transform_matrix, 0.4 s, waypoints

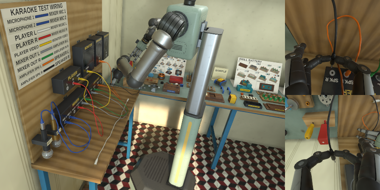R 477 -267 292, 50 7 -87, -22 97 -5, 6, tips 0 -14 129, 23 76 146, 0 10 132, -23 77 146. L 528 -16 115, 38 3 -93, -22 97 -6, 7, tips 0 14 129, 23 -76 146, 0 -10 132, -23 -77 145. Base. Camera -183 1223 821, 30 -82 -48, -91 -39 9
right matrix: -0.841 -0.218 0.496 0.477 -0.211 0.975 0.071 -0.267 -0.499 -0.045 -0.865 0.292; gripper: 0.006; thumb: 0.000 -0.014 0.129; index: 0.023 0.076 0.146; middle: 0.000 0.010 0.132; ring: -0.023 0.077 0.146
left matrix: -0.900 -0.218 0.377 0.528 -0.225 0.974 0.027 -0.016 -0.374 -0.060 -0.926 0.115; gripper: 0.007; thumb: 0.000 0.014 0.129; index: 0.023 -0.076 0.146; middle: 0.000 -0.010 0.132; ring: -0.023 -0.077 0.145
base: 0.000 0.000 0.000

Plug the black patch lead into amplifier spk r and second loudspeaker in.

right matrix: -0.841 -0.218 0.496 0.477 -0.211 0.975 0.071 -0.268 -0.499 -0.045 -0.866 0.292; gripper: 0.000; thumb: 0.000 -0.005 0.123; index: 0.023 0.076 0.145; middle: 0.000 -0.005 0.123
left matrix: -0.899 -0.219 0.379 0.533 -0.225 0.974 0.029 -0.007 -0.375 -0.059 -0.925 0.115; gripper: 0.000; thumb: 0.000 0.005 0.124; middle: 0.000 0.006 0.122; ring: -0.023 -0.077 0.146
